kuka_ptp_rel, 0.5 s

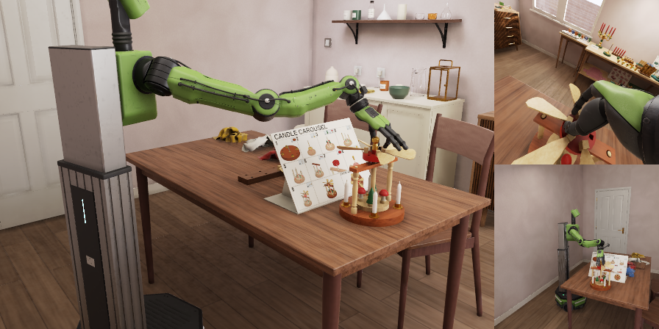R joints 55 51 40 -78 67, 515 -726 249, 22 -3 -97, -20 -98 -2, 63, tips 25 31 125, 22 63 125, 4 153 102, -18 144 98. Torso joints 698. Base. Camera -974 -1356 672, 74 60 -30, 62 -78 -2

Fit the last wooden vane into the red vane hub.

PTP_REL {A1 -2.03, A2 -2.35, A3 9.57, A4 -2.93, A5 -4.19}
GRIP(62.1)
SET_thumb({thumb_x -1.2, thumb_y -0.5, thumb_z 0.1})
SET_index({index_x -1.0, index_y -1.2, index_z 1.0})
